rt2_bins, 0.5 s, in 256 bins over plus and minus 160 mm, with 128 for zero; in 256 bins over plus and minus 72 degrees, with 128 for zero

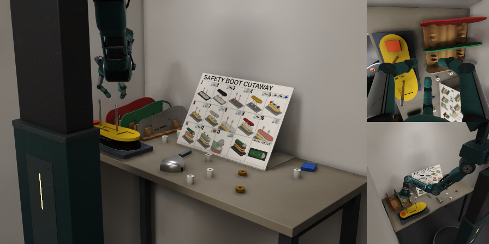R 438 389 251, 32 10 -94, 75 -63 19, 50, tips 0 -33 152, 29 17 153, -29 17 153. Base. Camera -824 -1047 662, 73 63 -27, 65 -76 0

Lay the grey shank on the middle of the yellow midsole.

0 180 49 94 100 96 197 169 128 128 128 128 128 128 128 128 128 128 128 128
